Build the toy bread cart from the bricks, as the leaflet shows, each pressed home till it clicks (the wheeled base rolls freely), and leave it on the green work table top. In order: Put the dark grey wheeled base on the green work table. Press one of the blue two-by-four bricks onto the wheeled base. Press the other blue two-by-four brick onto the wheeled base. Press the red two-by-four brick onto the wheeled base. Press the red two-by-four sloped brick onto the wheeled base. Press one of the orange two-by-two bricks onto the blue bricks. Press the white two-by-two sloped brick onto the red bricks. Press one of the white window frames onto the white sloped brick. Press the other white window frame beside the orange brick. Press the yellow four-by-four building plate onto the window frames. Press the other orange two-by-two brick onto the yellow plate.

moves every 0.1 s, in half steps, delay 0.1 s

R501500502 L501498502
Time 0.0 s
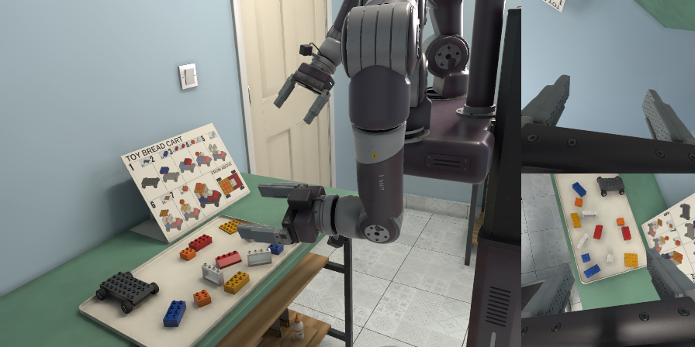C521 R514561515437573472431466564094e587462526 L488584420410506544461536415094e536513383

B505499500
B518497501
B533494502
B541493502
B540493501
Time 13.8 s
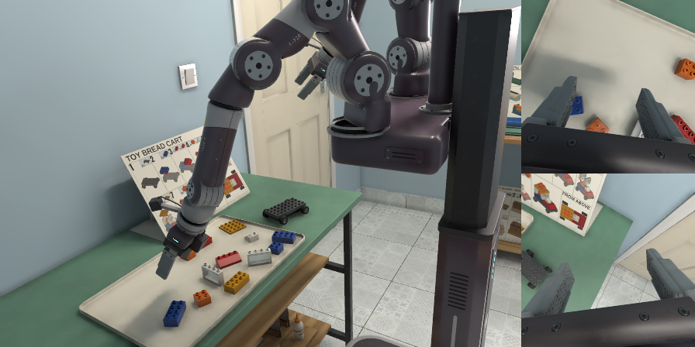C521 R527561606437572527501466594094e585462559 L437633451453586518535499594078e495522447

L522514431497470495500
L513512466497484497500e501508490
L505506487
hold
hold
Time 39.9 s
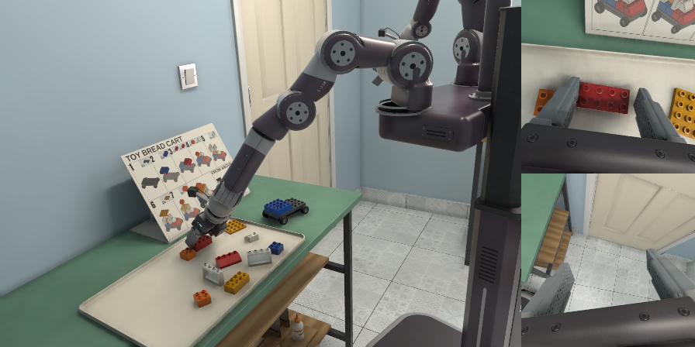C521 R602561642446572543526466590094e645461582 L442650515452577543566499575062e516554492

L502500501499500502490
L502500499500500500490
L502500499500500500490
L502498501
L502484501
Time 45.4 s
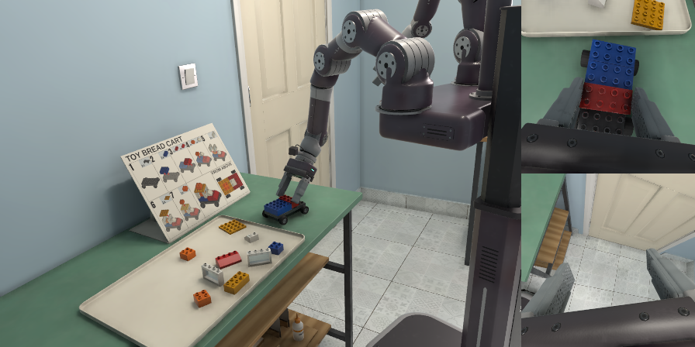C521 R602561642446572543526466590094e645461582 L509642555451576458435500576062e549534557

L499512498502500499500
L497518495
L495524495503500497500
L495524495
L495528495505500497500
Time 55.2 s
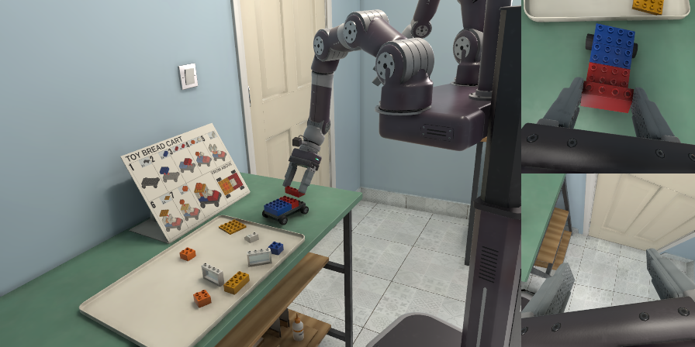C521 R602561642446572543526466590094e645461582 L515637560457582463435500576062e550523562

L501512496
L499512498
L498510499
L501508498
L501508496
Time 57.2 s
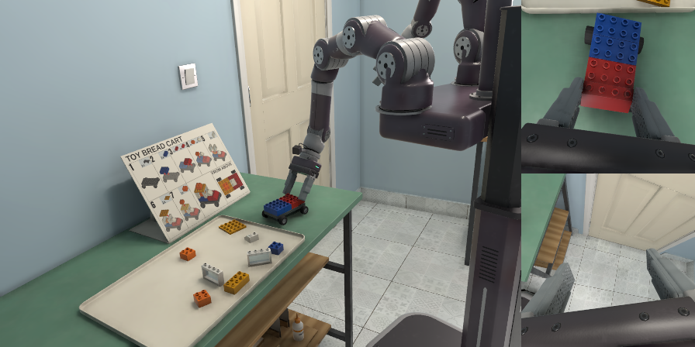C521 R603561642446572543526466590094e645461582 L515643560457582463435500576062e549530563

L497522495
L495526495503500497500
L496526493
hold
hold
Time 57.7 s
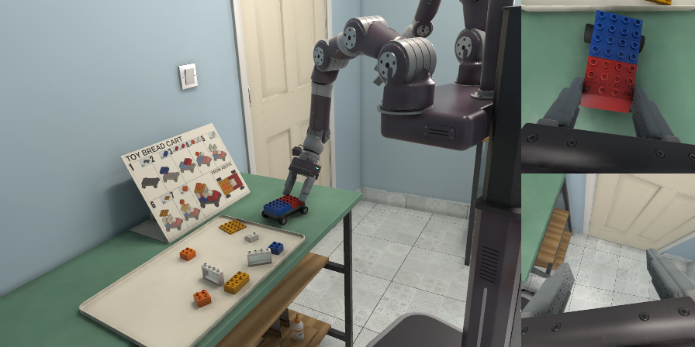C521 R603561642446572543526466590094e645461582 L514644560457582463435499576062e548531562

hold
hold
hold
L499514496501500498500
L501504498501500498514
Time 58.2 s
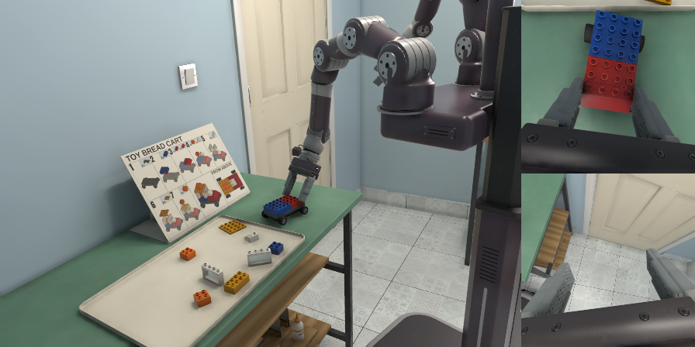C521 R603561642446572543526466590094e645461582 L514644560457582463435500576062e549531562

L501502496
hold
hold
hold
hold
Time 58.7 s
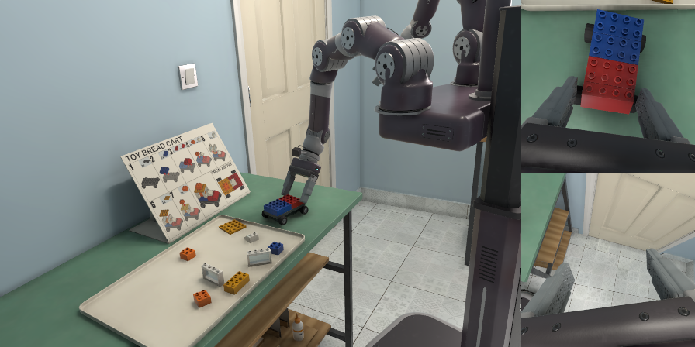C521 R602561642446572543526466590094e645461582 L515645560457583463435500576076e549531562

L500496500
L498484499
L496468499
L480454499503506495500
L457448499505514487500
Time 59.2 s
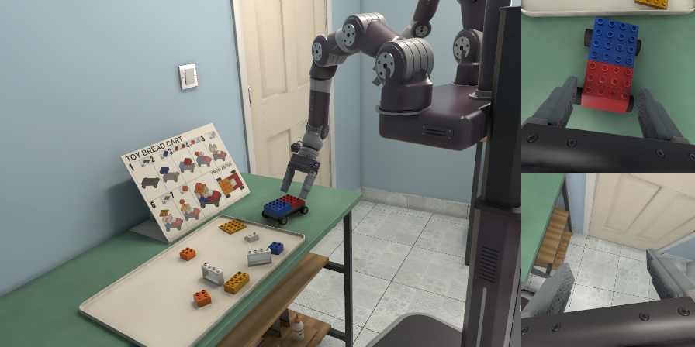C521 R602561642446572543526466590094e645461582 L513638560458584465436500577076e547524561

L425460495509526482500
L397476490514536477468
L383486482516542479500
L383490472516544486500
L386492460517546492500
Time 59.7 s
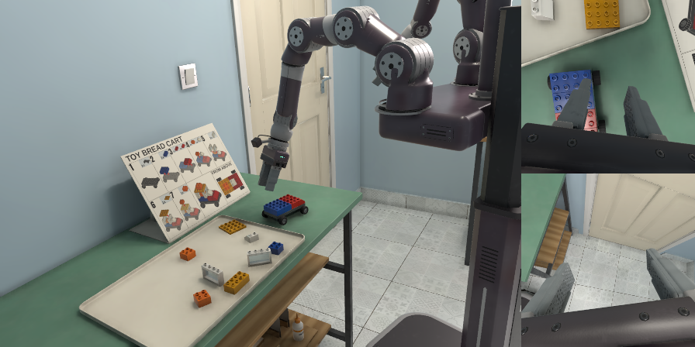C521 R602561642446572543526466590094e645461582 L486632557467594489466499594044e526514544

L389492448517546498500
L394494439515546506500
L400496431512546509500
L409498420511544513500
L416500412508542519500
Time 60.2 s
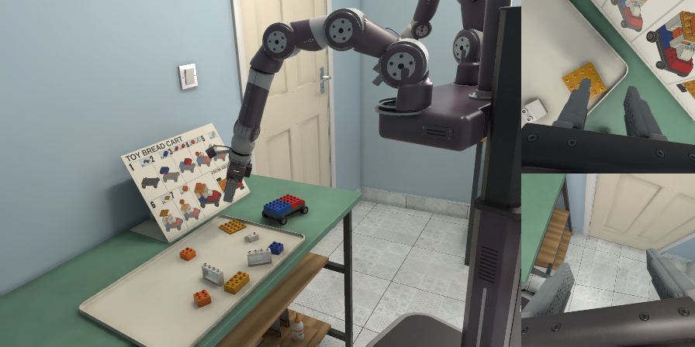C521 R602561642446572543526466590094e645461582 L458631540465592516509486599044e512518519

L426504402505542522500
L436506396504542524500
L446506391501540527500
L457510389499536529500
L468514392497534528500
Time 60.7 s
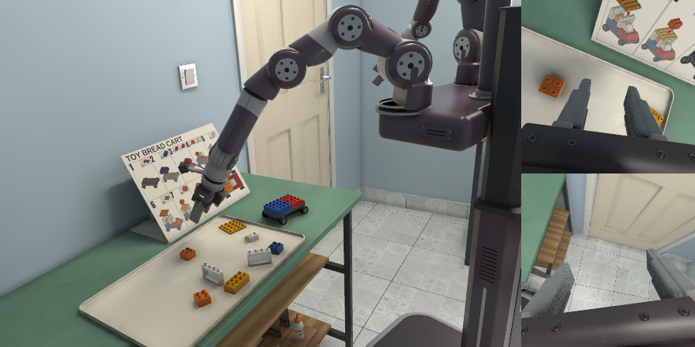C521 R602561642446572543526466590094e645461582 L441633511455583534548490587044e513534493

L479516406495528526500
L490516437497518518500
L497512470499508510500
L501506490
hold
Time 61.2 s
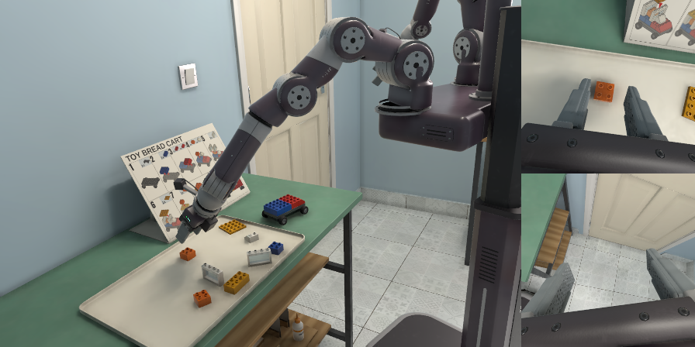C521 R602561642446572543526466590094e645461582 L438637497450577540562499579044e515544482

hold
hold
hold
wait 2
L503496503
hold
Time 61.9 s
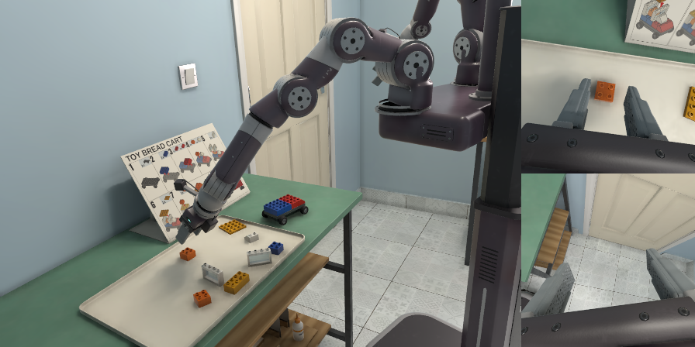C521 R602561642446572543526466590094e645461582 L438637497449576540561499579044e516544482

L504496501
hold
hold
L497508503
L492522508500502500500
L487538511
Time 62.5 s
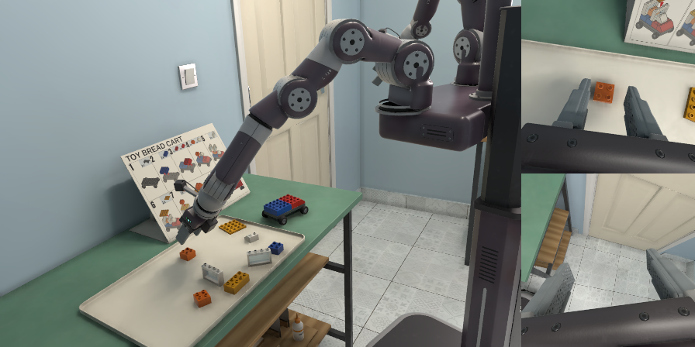C521 R602561642446572543526466590094e645461582 L437639498450577540562499579044e515545483

L484546512499502502500
L492546508
L497536503
L500522500
L502512499499500502460
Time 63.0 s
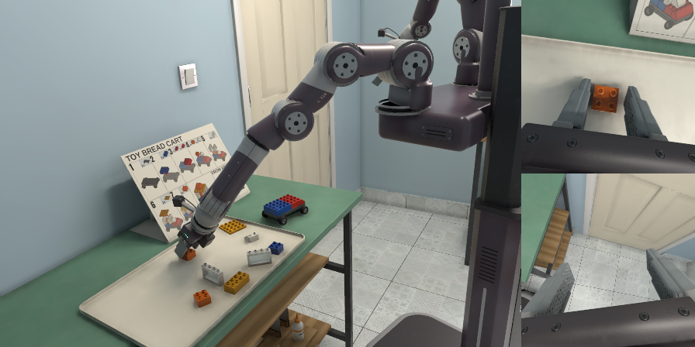C521 R602561642446572543526466590094e645461582 L434651500450577541563500578044e513559484

L502504499500500500460
L502498501500500500470
hold
hold
hold
L502496499
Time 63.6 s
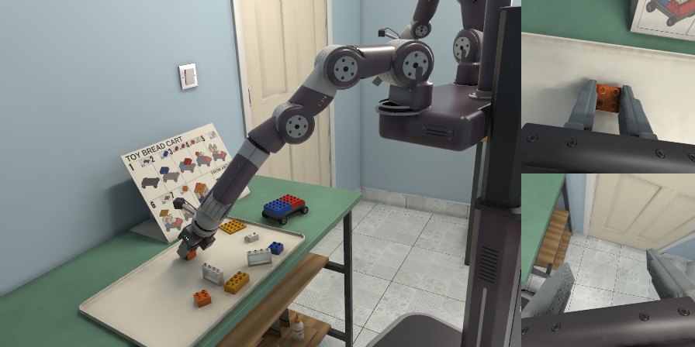C521 R602561642446572543526466590094e645461582 L434652500450577541563500578030e513560484

L502484499
L501466502500498500500
L505450520502492494500
L510442542503484488500
L518450573503472480500
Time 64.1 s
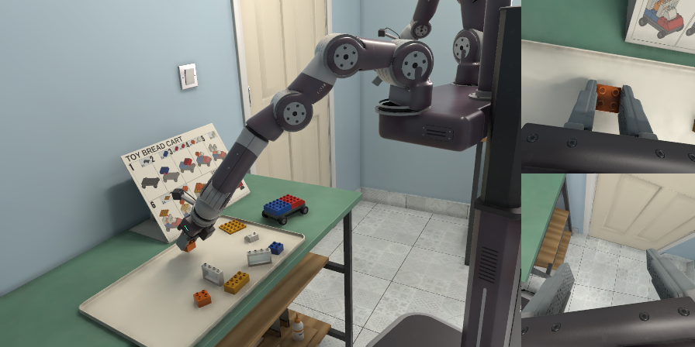C521 R602561642446572543526465590094e645461582 L435643504450578538557497582030e513548487

L528464598505462474500
L542474608503456472500
L555478605501452473500
L571480599498448477500
L584482590495446480500
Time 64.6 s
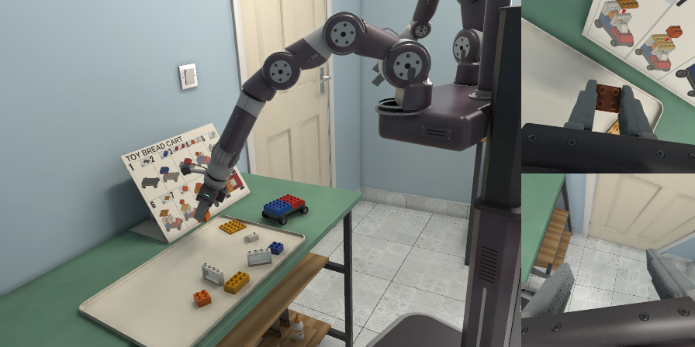C521 R602561642446572543526465590094e645461582 L447636531457588519516486598030e511528511

L596484577489446485500
L607490565486446490500
L615494551484446498500
L621496536482446506500
L623498520480446513500
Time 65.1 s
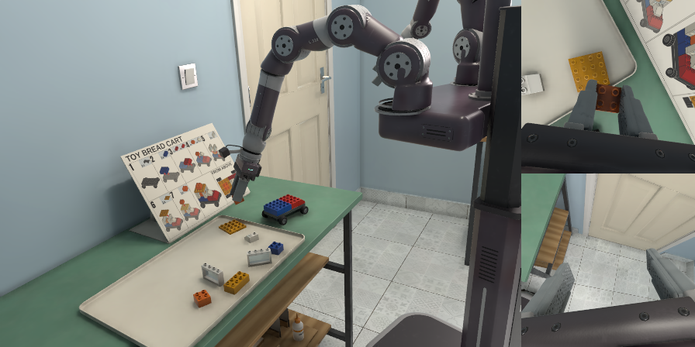C521 R602561642446572543526466590094e645461582 L475633547460591487465498594030e523519537

L620502507480450522500
L606508499481458526500e571530570
L585514491483468525500e559538561
L551516493490480516500
L522514495496492507500
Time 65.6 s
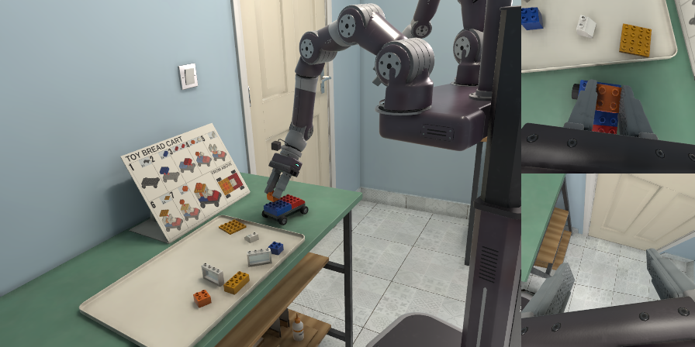C521 R602561642446572543526466590094e645461582 L499636547452577459436500577030e540526553

L505508497499498502500
hold
L501498498
hold
hold
hold
